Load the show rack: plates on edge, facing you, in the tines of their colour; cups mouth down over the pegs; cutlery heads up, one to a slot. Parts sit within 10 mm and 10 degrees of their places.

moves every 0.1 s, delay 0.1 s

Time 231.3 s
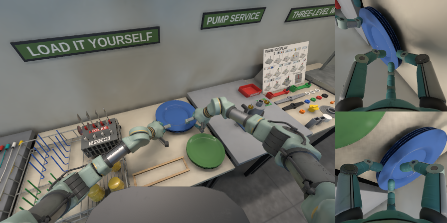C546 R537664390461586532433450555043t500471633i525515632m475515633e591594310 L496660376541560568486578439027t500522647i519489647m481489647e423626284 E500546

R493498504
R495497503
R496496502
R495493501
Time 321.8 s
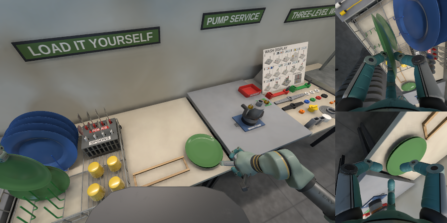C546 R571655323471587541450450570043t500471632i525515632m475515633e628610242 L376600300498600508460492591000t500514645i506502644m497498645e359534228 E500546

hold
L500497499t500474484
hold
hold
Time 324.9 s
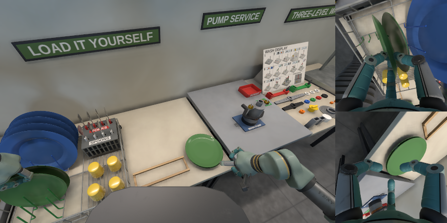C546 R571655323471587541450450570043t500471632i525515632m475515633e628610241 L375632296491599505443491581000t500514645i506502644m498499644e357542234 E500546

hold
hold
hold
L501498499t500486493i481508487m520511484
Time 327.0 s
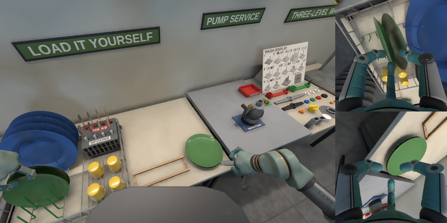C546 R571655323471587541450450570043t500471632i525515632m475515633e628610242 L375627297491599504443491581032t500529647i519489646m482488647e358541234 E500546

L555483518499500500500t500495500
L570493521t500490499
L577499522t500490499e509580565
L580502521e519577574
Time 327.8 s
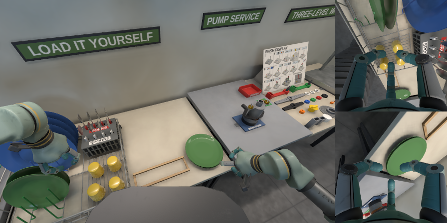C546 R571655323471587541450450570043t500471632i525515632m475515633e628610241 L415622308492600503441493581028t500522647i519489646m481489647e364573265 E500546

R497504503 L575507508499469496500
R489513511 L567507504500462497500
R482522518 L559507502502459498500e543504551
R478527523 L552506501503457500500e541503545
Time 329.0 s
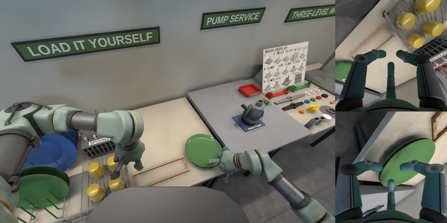C546 R562669332471587541450450570043t500471632i525515632m475515633e616621248 L470630313488599508405491470028t500522647i519489646m481489647e407574315 E500546

R495498505 L556516497518464492500e565505519
R497497503 L563520497521471484500e559523509
R497495503 L565523498520481476500e540546495
R496490503 L561525499518491470500
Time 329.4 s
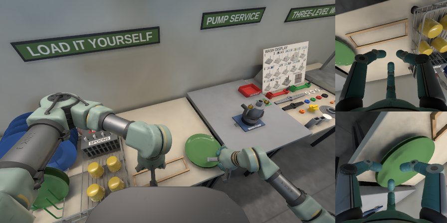C546 R561669334471587541450450570043t500470633i525515632m475515633e614622250 L487635313488597521424505435028t500522647i519489646m481489647e428574323 E500546

R495484504t500501500 L553525501514499467500
R494478506 L544525504511504466500
R494474507t500503499 L537524508508506468500
R493471507 L533525512506506469500
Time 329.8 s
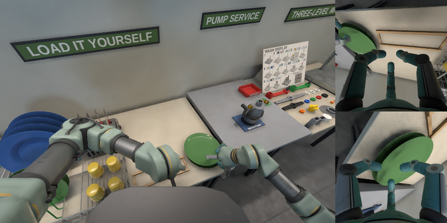C546 R559665335471587541450450570044t500469633i525515632m475515633e614621252 L507643314518591537437540434028t500522647i519489646m481489647e431595315 E500546

R494476506 L531527517505504471500e469536463
R496484503t500503499 L531531523503501471500
L531533530502497474500
L530534536500493478500
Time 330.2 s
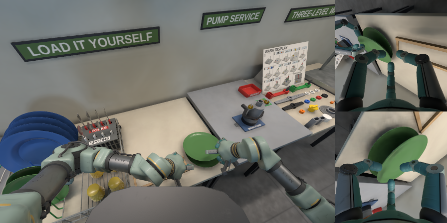C546 R558658338471587541450450570043t500470633i525515632m475515633e615619257 L520652319547578540451561438028t500522647i519489646m481489647e423610302 E500546

L523528532500491484500
Rt500503498 L513517522
hold
hold
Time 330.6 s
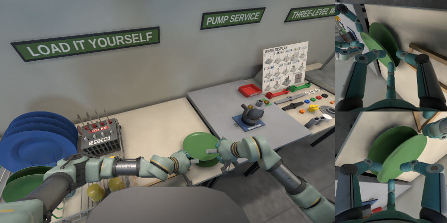C546 R558658338471587541450450570043t500471633i525515632m475515633e615619257 L529662329559568544469569435028t500522647i519489646m481489647e425617296 E500546

Rt500502499
Lm499500500
R499498500
Rt500501499
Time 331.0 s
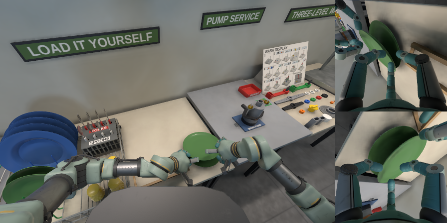C546 R558658338471587541450450570042t500471632i525515632m475515633e615619257 L529662330559567545471570435027t500522647i519489646m481489647e425618295 E500546

hold
L497499499
hold
hold
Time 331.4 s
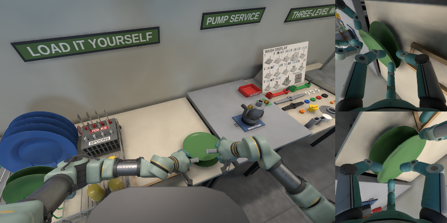C546 R558658338471587541450450570043t500471632i525515632m475515633e615619257 L529662330559567545471570435028t500522647i519489646m481489647e424618295 E500546

Rt500502500
hold
hold
hold
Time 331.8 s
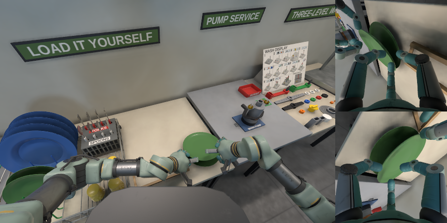C546 R558657338471587541450450570043t500471633i525515632m475515633e615619258 L529662330559567545471570435028t500522647i519489646m481489647e424618295 E500546

hold
hold
hold
hold
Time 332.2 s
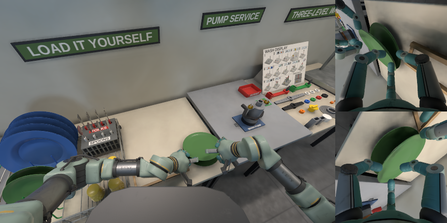C546 R558658338471586541450450570043t500471633i525515632m475515633e615619257 L529662330559567545471570435028t500522647i519489646m481489647e424618295 E500546

hold
Rt500502498
L499499500
L497500504499500501500
R498498500t500501499 L497501508
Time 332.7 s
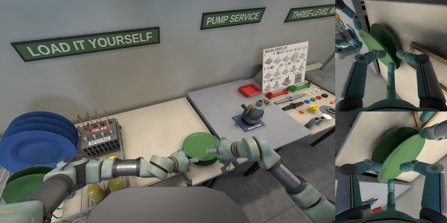C546 R558658338471586541450450570042t500471632i525515632m475515633e615619257 L529662330559567545471570435028t500522647i519489646m481489647e424618295 E500546

R498498501 L502502513
L509502517500500501500
L513503518
R498498500 L515504516
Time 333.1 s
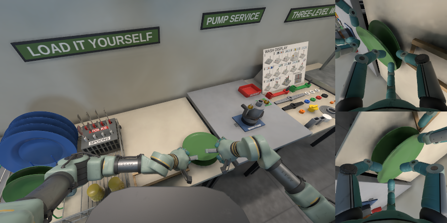C546 R558657338471587541450450570043t500470632i525515632m475515633e615619258 L529663334558568545470569434028t500522647i519489646m481489647e426617297 E500546

R498498500t500502500 L514506515e518495510
L513506513
L509504509
hold
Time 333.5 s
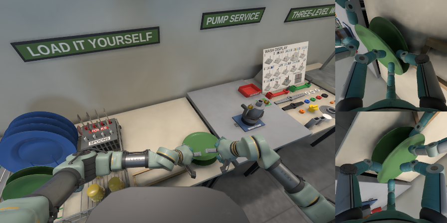C546 R557657338471587541450450570043t500470633i525515632m475515633e615619258 L533665339558568544469569434028t500522647i519489646m481489647e431615300 E500546

hold
Rt500502499
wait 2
L499500499t500494500i496502500m504503500
L498500498501500499500
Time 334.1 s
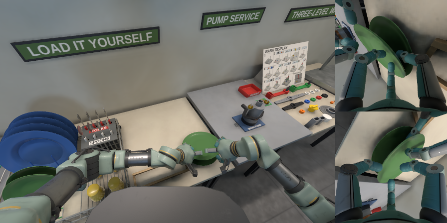C546 R557657338471586541450450570043t500470633i525515632m475515633e615619258 L535666340558568545469569434028t500522647i519489646m481489647e433615301 E500546

L498501497t500494500i496502500m505503500
L498501497t500500499i496503500m505502500
L498501497i496503500m505502500
Li496503500m505503500
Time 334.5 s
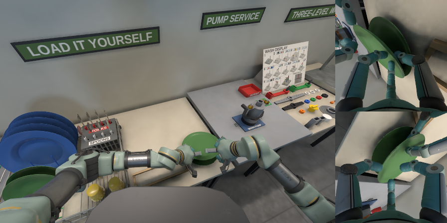C546 R557657338471586541450450570043t500471633i525515632m475515633e615619258 L535667340558568545470569435018t500516647i515491646m485492647e432616300 E500546

L498500498i496502500m505503500
Rt500502498 Li496502500m505503500
Li495502500m505503499
R500498499 Li495503500m505504499
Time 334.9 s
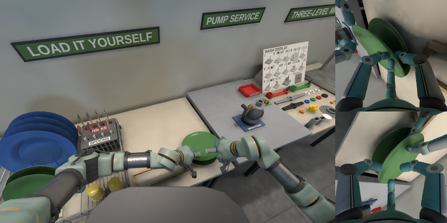C546 R557657338471587541450450570043t500471633i525515632m475515633e615619258 L535667340558567545470570435010t500518646i510494647m491494647e432616299 E500546

R503499494t500502499 Li495503499
R508499487 Lt500494498i492505495m508505495
R514498478t500500501e516491480 L499497499t500482491i479512483m522512483
R519496470t500499501 L500494499t500471482i468517469m532518468
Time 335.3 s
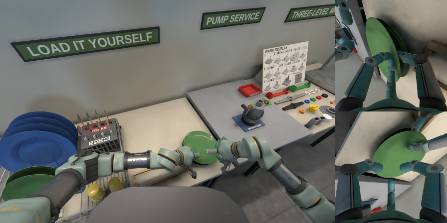C546 R558657338471586541450450570042t500472631i525515632m475515633e616619257 L535668339558568545470569435007t500520647i507497647m494497647e432616299 E500546

R524495464 L500491499t500471481i467516467m533518466
R525496461t500499500 L500487500499500501500i467514469m533518467
R519497470 L502479502498501507500m532518468
L504469504496502514500
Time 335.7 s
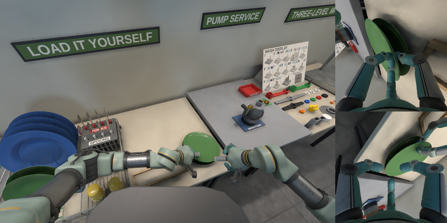C546 R566657327471586541450450570042t500471632i525515632m475515633e623614246 L535666340558567545470570435000t500515645i505502644m497499644e432616300 E500546

L507459506494503522500e533451544
L508452507492503527500e544438548
L508447507490504529500
L508444506488504529500
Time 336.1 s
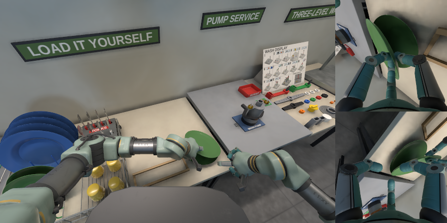C546 R568656323471586541450450570043t500471632i525515632m475515633e625612241 L536655342546580540457559432000t500515645i505502644m496499644e440604311 E500546

L507440506484503527500
L507438506480502524500t500474483
L507436507476501523500
L504435506475500521500t500475484
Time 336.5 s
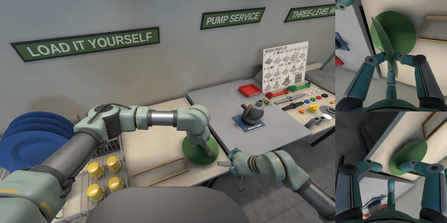C546 R568657323471587541450450570043t500471632i525515632m475515633e625612241 L538639344520595524440532426000t500514644i505501644m496498645e456580322 E500546

L490439501481500515500m533518467
L471447494488501509500
L446462486494505504500m533519466
L428476481497511502500
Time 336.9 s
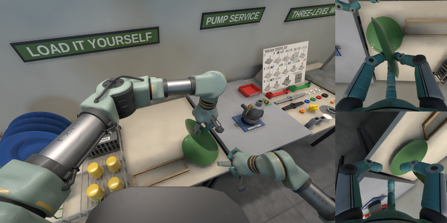C546 R568657323471586541450450570043t500471632i525515632m475515633e624612241 L535620344501600502437502423000t500513644i505501644m496498645e465560325 E500546

L418485476498518500500e421497505
L416489473498525499500t500476485e417504499
Re501499501 L416488471497530498500e415509492
L417488469497534497500
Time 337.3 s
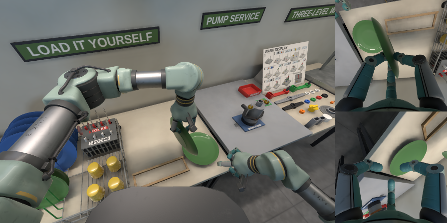C546 R568656323471587541450450570043t500471632i525515632m475515633e625612241 L512613338501600499425500434000t500513644i505501644m496498645e442556327 E500546

L417485468496538495500
L417486467496541494500
L417485467496542493500m533519465e416512463
L417484467497543492500e420513456
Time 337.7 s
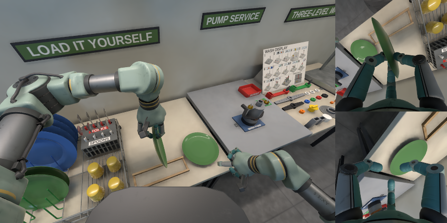C546 R568657323471586541450450570043t500471632i525515632m475515633e626612241 L486610328504600495405503469000t500513644i505501644m496498645e414559321 E500546

L418483467498543492500
L418483466500542493500
L419482466502540495500
L419482466504537496500
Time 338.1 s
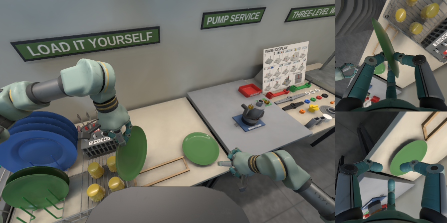C546 R569656323471587541450450570043t500471632i525515632m475515633e626612241 L464605319509599490401510509000t500513644i505501644m496498645e389562305 E500546

L419483466505534498500e443495427
L419483466507531500500m534519464e447494420
L420484467508529503500t500476486
L421485468509526505500
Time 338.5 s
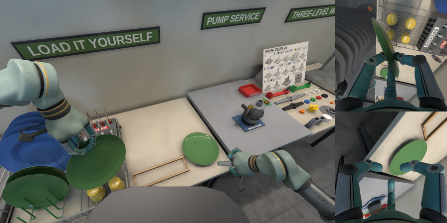C546 R569656323471587541450450570043t500471632i525515632m475515633e626612241 L435599308509599492415512552000t500513644i505501644m496498645e370560282 E500546

L425487471509523506500
L429489474508521506500
R501499499 L434492478507519506500
L437494481505518505500
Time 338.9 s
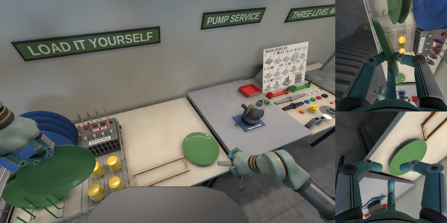C546 R569656323471587541450450570043t500471632i525515632m475515633e627612242 L410595299503600500432502573000t500513645i505501644m497498645e358554253 E500546

L439497484505519505500
L440502487504519504500m534520463
L444509490503520504500t500477485
L450515494502519503500
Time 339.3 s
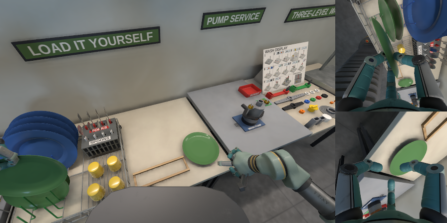C546 R569656323471587541450450570043t500471632i525515632m475515633e627612242 L392595294499600505446495584000t500513645i505501644m497498645e357544229 E500546

L466513496502515502500
hold
hold
Lt500477486
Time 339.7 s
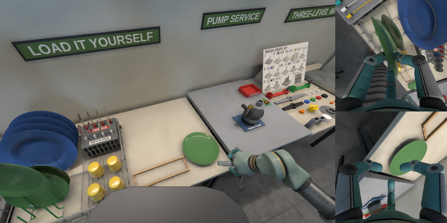C546 R569656323471587541450450570043t500471632i525515632m475515633e627612242 L377600293498600508464492593000t500513645i505501644m497498645e359542221 E500546

L501498498
hold
hold
hold
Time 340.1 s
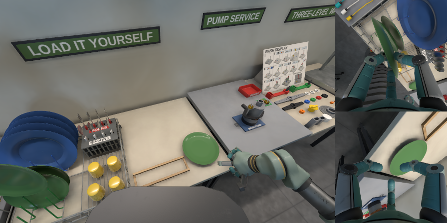C546 R569656323471587541450450570043t500471632i525515632m475515633e626612242 L376600292497600508465491593000t500513645i505501644m497498645e359542220 E500546

hold
Lm534520462
L503497499
L504497499
hold
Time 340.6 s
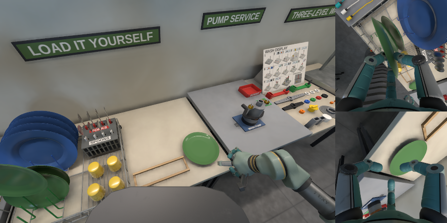C546 R569656323471587541450450570043t500471632i525515632m475515633e627612242 L376600292497600508465491593000t500513645i506501644m497498645e359542220 E500546

L502497499
hold
hold
L500502499500495501500
L500507499499489502500m534520461
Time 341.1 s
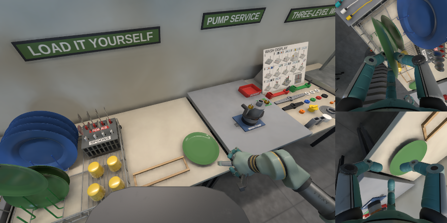C546 R569656323471587541450450570043t500471632i525515632m475515633e627612242 L377600292497600508465491593000t500513645i506501644m497498645e359542220 E500546

L500512499499485502500
L500516498499484502500
L501524496499488502500
L503532493499493501500
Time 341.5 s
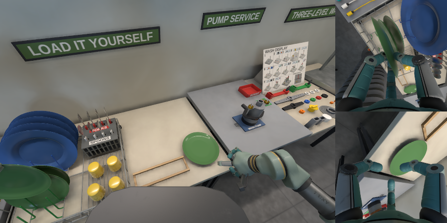C546 R569656323471587541450450570043t500471632i525515632m475515633e627612242 L376603293494600506453492588000t500513645i506501644m497498645e359542222 E500546

L504538491498497500500e498507502
L505540490
L505541490498500499500
L504540490t500478487
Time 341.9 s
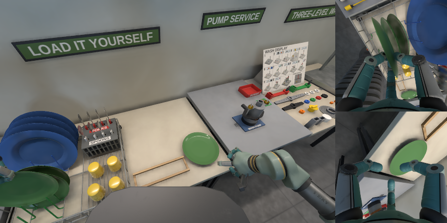C546 R569656323471587541450450570043t500471632i525515632m475515633e626612242 L377616290493600504447493585000t500513645i506501644m497498645e358544222 E500546

L503535492498500500500
L502528494498500500500
L502522497498500500500
L501519498498500499500
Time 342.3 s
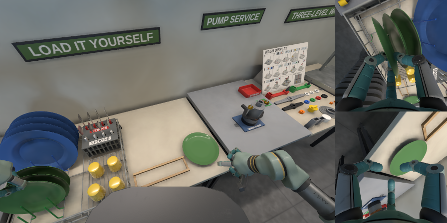C546 R569657323471587541450450570043t500471632i525515632m475515633e626612242 L378628288494600502447495585000t500514645i506501644m497499645e358546225 E500546

L501512499m534520460
hold
L501500499
hold
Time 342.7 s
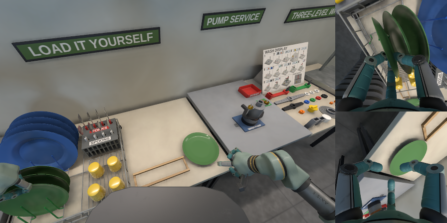C546 R569657323471587541450450570043t500471632i525515632m475515633e626612242 L378634288495600500447497585000t500514645i506501644m497499644e357548227 E500546

hold
L501499499t500488494i481508486m520512483
Lt500499500i499500500m501500500
L501498499t500501500i501499500m499499500
Lt500502500i502499500m498499500
Lt500503499i502499499m498500499
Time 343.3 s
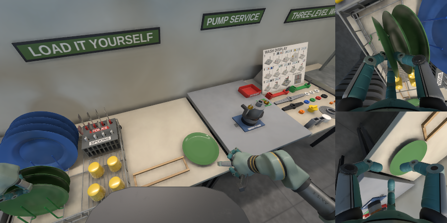C546 R569657323471587541450450570043t500471632i525515632m475515633e626612242 L378634288495600500447497585003t500515646i507500645m495497646e357548228 E500546

Lt500509500i510494500m490495500
Lt500512501i512490501m488494501
Lt500514502m489494501
Lt500513502i504495501
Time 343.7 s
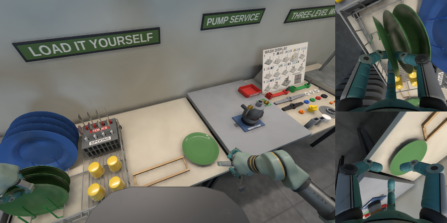C546 R569657324471587541450450570043t500471632i525515632m475515633e626612242 L378634288495600500447497585017t500519644i515495645m487493646e357547228 E500546

Lt500513503
L498500503t500512503
Lt500512503
L497494505t500512503
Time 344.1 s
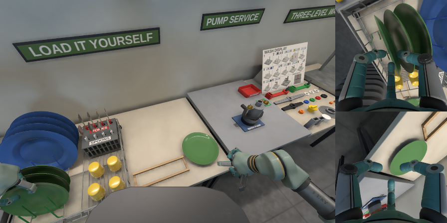C546 R569657324471586541450450570043t500471632i525515632m475515633e626612243 L378634288495600501447497585029t500524645i519490646m481490646e357547228 E500546

L497483506499501500500t500513503
L497471507
L497461507
L511464509499499499500
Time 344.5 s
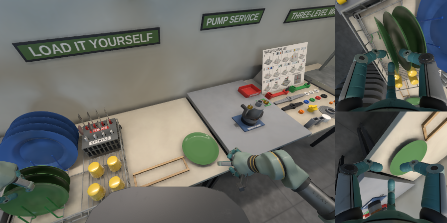C546 R569657324471587541450450570043t500471632i525515632m475515633e626612243 L378631288494600500447497585032t500529647i519490646m481489646e357547227 E500546

L533477516499497499500t500505501
L556494521498492497500t500494499
L569507525497485496500t500488499
R496506506497500498500 L573513525496477495500t500487499
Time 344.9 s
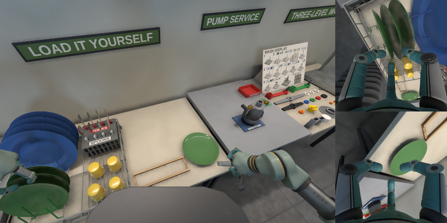C546 R569657324471587541450450570043t500471632i525515632m475515633e626612242 L383622292495600499446498584037t500536648i519490646m481489646e357548232 E500546

R487518517492500494500 L571515522494470495500
R477528528486500490500e479509568 L566515519494465496500
R472533534483500488500e476501585 L561515516493462498500e517528562
R476533531485500489500e477495578 L557514515493460499500
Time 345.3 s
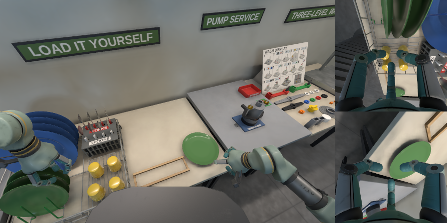C546 R567660326474589536448455573043t500471632i525515632m475515633e622615251 L406626300502600494427505568028t500523647i519490646m481489646e359560254 E500546

R485532521490500492500e481499549 L555513513493458500500
R493527510e485503523 L554512511493456501500
R497519503e490505508 L554512508494456502500
R497511503 L553511508495455503500
